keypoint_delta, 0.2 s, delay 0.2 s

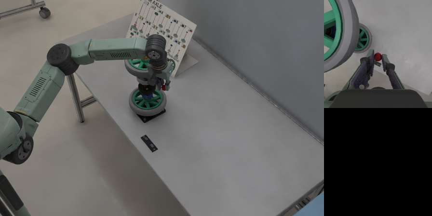R 4 1047 1053, 12 97 21, 88 -1 -47, 20. Base. Camera 1334, 0 75 66, 100 0 0

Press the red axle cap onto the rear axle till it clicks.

R486409521510499497493499501 B500500500
